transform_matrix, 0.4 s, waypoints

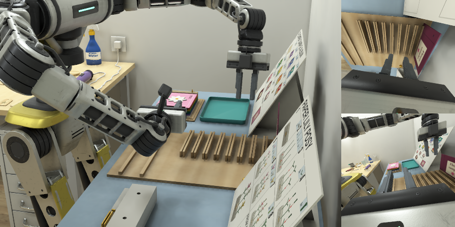R 392 -63 185, -20 98 0, 98 20 0, 28. L 524 146 162, 2 -23 -97, 100 5 1, 28. Base. Camera 853 -1041 585, -40 84 -36, 91 42 -1
right matrix: -0.002 0.980 -0.199 0.392 0.003 0.199 0.980 -0.063 1.000 0.001 -0.004 0.185; gripper: 0.028
left matrix: -0.043 0.999 0.025 0.524 0.972 0.048 -0.232 0.146 -0.233 0.014 -0.972 0.162; gripper: 0.028
base: 0.000 0.000 0.000

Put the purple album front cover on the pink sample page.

right matrix: -0.001 0.980 -0.200 0.392 0.003 0.200 0.980 -0.063 1.000 0.001 -0.003 0.185
left matrix: -0.196 0.979 0.053 0.621 0.946 0.203 -0.253 0.132 -0.259 0.001 -0.966 0.159
